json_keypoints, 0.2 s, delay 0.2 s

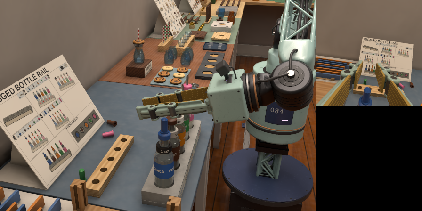R 951 -399 272, 0 -96 -28, -100 0 1, 39. Base. Camera 1703 -175 665, -87 -23 -44, -26 97 0
{"arm": {"points": [951.3, -284.2, 305.8, 980.6, -399.4, 272.2, 921.7, -399.5, 272.6]}, "base": [0.0, 0.0, 0.000]}

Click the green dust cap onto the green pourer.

{"arm": {"points": [940.3, -382.9, 331.3, 977.3, -472.0, 254.1, 918.6, -476.9, 254.1]}, "base": [-0.1, 0.0, 0.000]}
